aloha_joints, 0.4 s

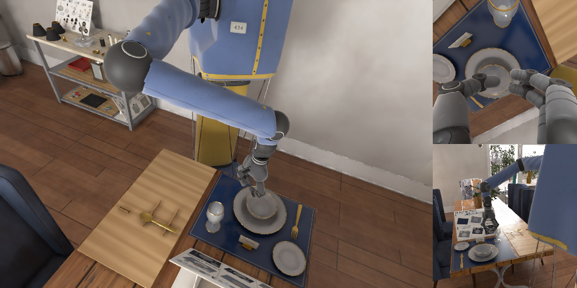R joints 89 26 -111 109 -71 -6 -25, 640 -57 956, -4 -1 -100, -95 -31 4, 15, tips 0 -20 159, 15 18 160, -15 18 160. Torso joints 887. Camera 1159 -369 1758, -68 20 -70, 18 98 10
[1.550, 0.446, -1.943, 1.911, -1.231, -0.107, -0.438, 0.10, 0.000, -0.020, 0.159, 0.015, 0.018, 0.160, -0.015, 0.018, 0.160, 0.887]

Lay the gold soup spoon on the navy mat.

[1.556, 0.628, -1.958, 1.992, -1.228, -0.140, -0.313, 0.10, 0.000, -0.019, 0.159, 0.015, 0.018, 0.160, -0.015, 0.017, 0.160, 0.890]
